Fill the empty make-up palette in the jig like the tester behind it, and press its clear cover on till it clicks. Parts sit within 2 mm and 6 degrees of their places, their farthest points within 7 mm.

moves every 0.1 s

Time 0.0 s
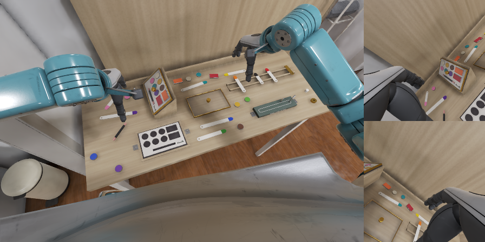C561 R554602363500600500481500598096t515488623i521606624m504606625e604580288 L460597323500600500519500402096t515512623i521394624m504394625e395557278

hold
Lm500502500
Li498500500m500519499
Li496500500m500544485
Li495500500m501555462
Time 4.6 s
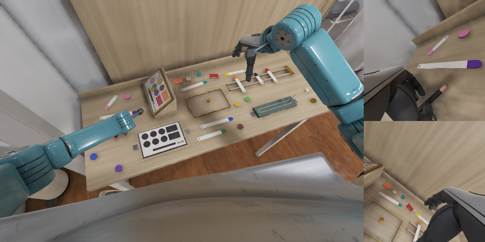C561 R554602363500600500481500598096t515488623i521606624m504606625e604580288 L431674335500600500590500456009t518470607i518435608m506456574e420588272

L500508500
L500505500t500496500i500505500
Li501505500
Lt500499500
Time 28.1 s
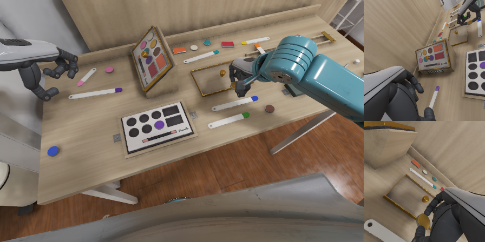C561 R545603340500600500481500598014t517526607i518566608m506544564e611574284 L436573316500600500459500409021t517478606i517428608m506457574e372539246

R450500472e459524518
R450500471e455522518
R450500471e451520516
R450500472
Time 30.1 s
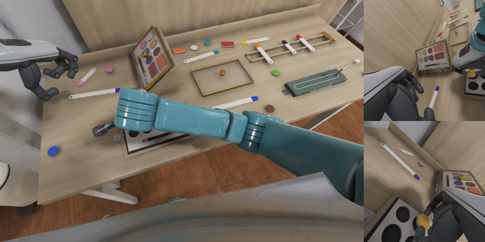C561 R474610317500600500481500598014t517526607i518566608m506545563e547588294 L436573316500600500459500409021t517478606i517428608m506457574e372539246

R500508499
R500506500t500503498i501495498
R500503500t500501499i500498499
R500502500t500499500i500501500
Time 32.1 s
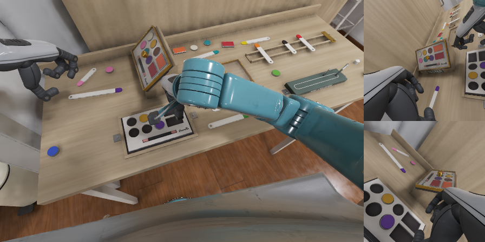C561 R500599319499600500461500592024t517519607i517574607m506544573e571583300 L436573316500600500459500409021t517478606i517428608m506457574e372539246

R557503506500487499500m500500501e574488485
R557504506500488500500
R558505506499488500500e572479470
R558504506500487500500e569470464
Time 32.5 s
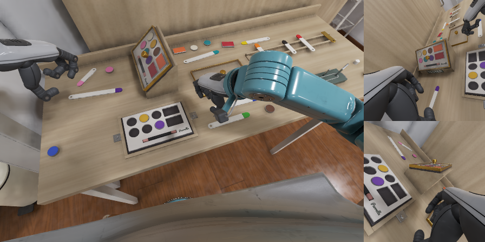C561 R524600322500600500445500583024t517519607i517574607m506544574e602577291 L436573316500600500459500409021t517478606i517428608m506457574e372539246

R557503506500487500500
R557504506500487499500
R557504506500487499500
R557504506500487500500
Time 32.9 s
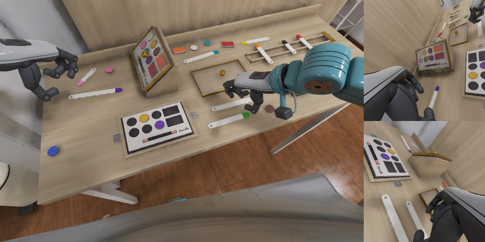C561 R548602324501600500429500571024t517519607i517574607m506544574e627556275 L436573316500600500459500409021t517478606i517428608m506457574e372539246

R557504506500488501500
R555505506500488500500
R550508506500489500500
R538511505500492500500
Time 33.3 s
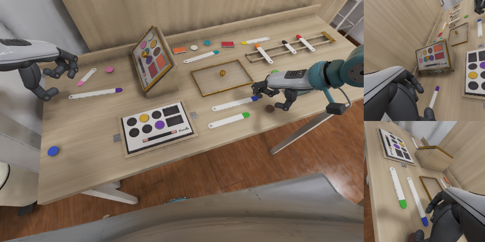C561 R570605326500600500419500558024t517519607i517574607m506544574e635531265 L436573316500600500459500409021t517478606i517428608m506457574e372539246

R523515503500495500500
R510512501
R502506499
hold
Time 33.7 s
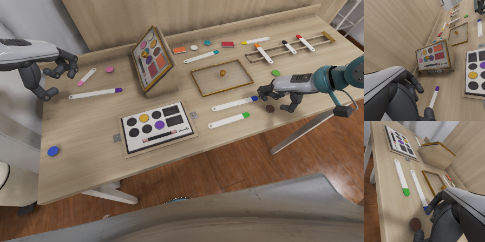C561 R574609327500600500417500556024t517519607i517574607m506544574e635530264 L436573316500600500459500409021t517478606i517428608m506457574e372539246

hold
R500501500
R500506499
R499512498
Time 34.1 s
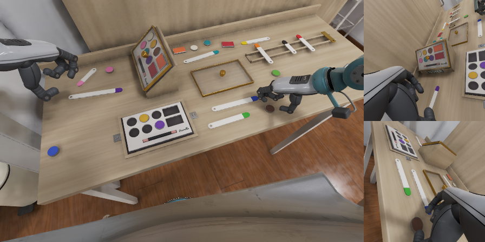C561 R574610327500600500417500556024t517519607i517574607m506544574e635530265 L436573316500600500459500409021t517478606i517428608m506457574e372539246

R499513499
R499512500t500502500i500497500
R500510500t500504500i500495500
R500507500t500504500
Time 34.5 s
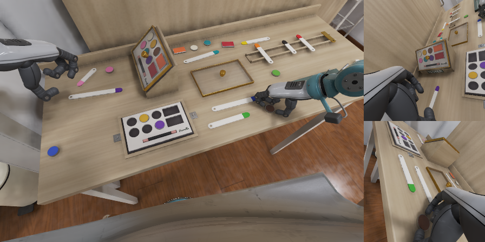C561 R573615326500600500417500556022t517521607i517572607m506544574e635534265 L436573316500600500459500409021t517478606i517428608m506457574e372539246

R500504500i500495500
Rt500503500i500496501
Ri501496501
Rt501503500i501496501
Rt500499500i500499500
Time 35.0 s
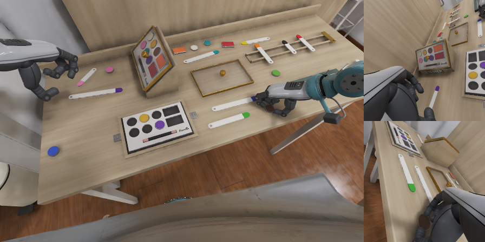C561 R573615327500600500417500556016t517524607i518566608m506544574e635535265 L436573316500600500459500409021t517478606i517428608m506457574e372539246

Rt500501499i500498499m500500499
R501501499t500504498i500496498m500500497
R501496499
R499489499t501505499i501494499m500500497
R494480500i501495499m500500497
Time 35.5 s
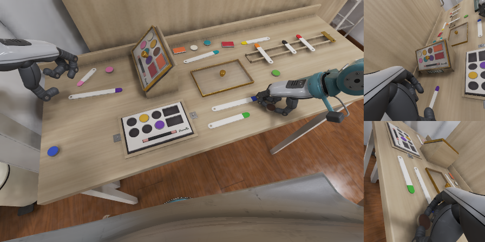C561 R573613326500600500417500556014t517526606i517566607m506544571e635533265 L436573316500600500459500409021t517478606i517428608m506457574e372539246

R486475499t500502499i501496499m500500497
R471477498t499501499i500497499m500500497
R457484497m500500497
R450491497
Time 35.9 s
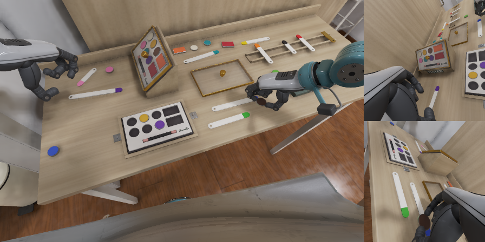C561 R559604325500600500417500556014t517526606i517566608m506544567e634537267 L436573316500600500459500409021t517478606i517428608m506457574e372539246

R448496497
R447498497e475554527
R446499496e468549530
R446500496
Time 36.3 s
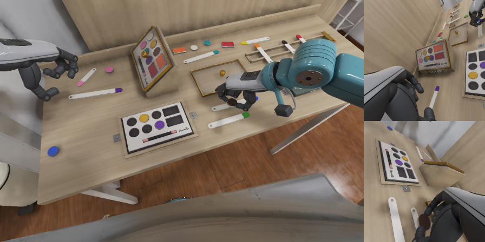C561 R537603324500600500417500556014t517526606i517566608m506544566e624560278 L436573316500600500459500409021t517478606i517428608m506457574e372539246

R447501496
R447500497
R447500497
R447500496
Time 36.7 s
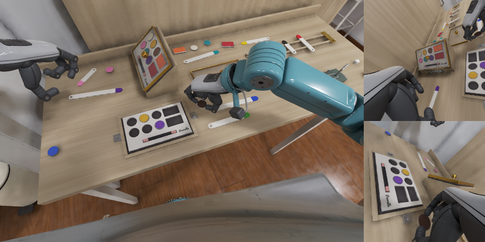C561 R517604323500600500417500556014t517526606i517566608m506544566e604575290 L436573316500600500459500409021t517478606i517428608m506457574e372539246

R447500496
R447501496
R448502496
R452505496m500500501
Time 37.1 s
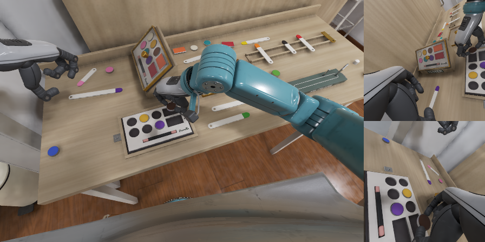C561 R495604321500600500417501556014t517526606i517566608m506544566e582582298 L436573316500600500459500409021t517478606i517428608m506457574e372539246

R459509497i501496498
R474513498t500502499i501495498m500501499
R488515499t500503499m500501498
R497510500t500502499m500501497
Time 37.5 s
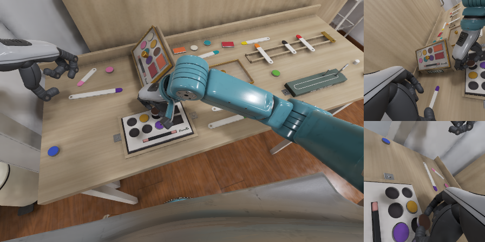C561 R483610320501600500417501556014t517526607i518566608m506545565e571585299 L436573316500600500459500409021t517478606i517428608m506457574e372539246

Rt500501500i501497499m500500499
Rt500501499m500500501
hold
R500501499
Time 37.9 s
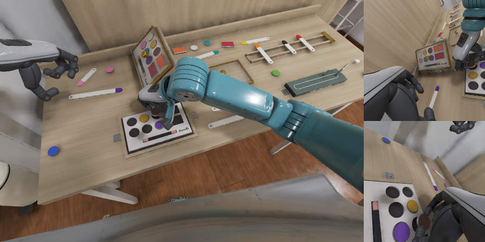C561 R483610321500600500417500556014t517526607i518566608m506545566e571585298 L436573316500600500459500409021t517478606i517428608m506457574e372539246

R500504499
R501506498
R501506499
R500505500i500497499m500500501
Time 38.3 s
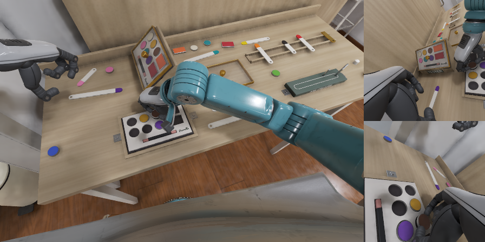C561 R483612320500600500417500556014t517526606i518566608m506545566e572586297 L436573316500600500459500409021t517478606i517428608m506457574e372539246

R500504500t500501500i500499500
R500502500t500499500i500501500m500500499
Rt500498500i500501500m500500499
Rt500497500i500502500
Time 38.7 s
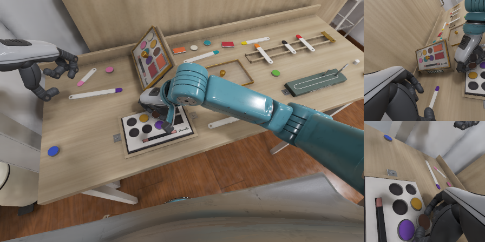C561 R483613320500600500417500556017t517524607i518567608m506545566e572586297 L436573316500600500459500409021t517478606i517428608m506457574e372539246

Rt500497500i500503500
Rt500497500i500504500
Ri500504500
Rt499500500
hold
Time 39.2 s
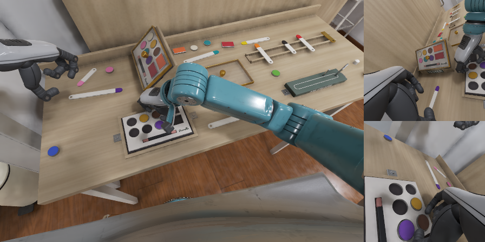C561 R483613320500600500417500556022t517521607i518572608m506545566e572586297 L436573316500600500459500409021t517478606i517428608m506457574e372539246

R500494500i499501500
R500485500t500498500i499504500m500500502
R500473501i499503500m500499505
R502464502m500500506
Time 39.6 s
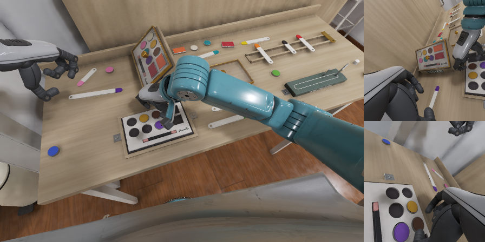C561 R483607320500600500417500556024t517520607i517575608m506544568e571584299 L436573316500600500459500409021t517478606i517428608m506457574e372539246

R506455508500502500500m500500505
R511452514500505500500m500500504
R517455522500507500500i500499500e502475519
R522460528500509500500
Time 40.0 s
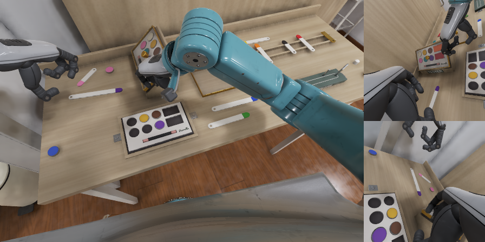C561 R487588326500600500421499561025t517519607i517575608m506544573e570576306 L436573316500600500459500409021t517478606i517428608m506457574e372539246

R527467534500511500500
R530474537500512500500
R532483540500513500500
R533491542500513499500
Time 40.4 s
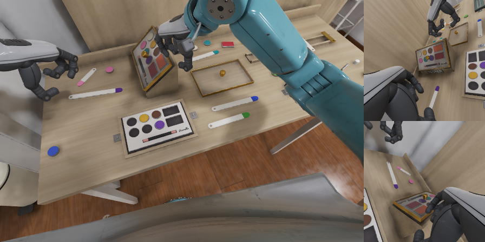C561 R500576341499600500432500573024t517519607i517574608m506544574e576568310 L436573316500600500459500409021t517478606i517428608m506457574e372539246

R533501543500513499500
R533508543500514500500
R533515541500514500500
R532519540501513500500
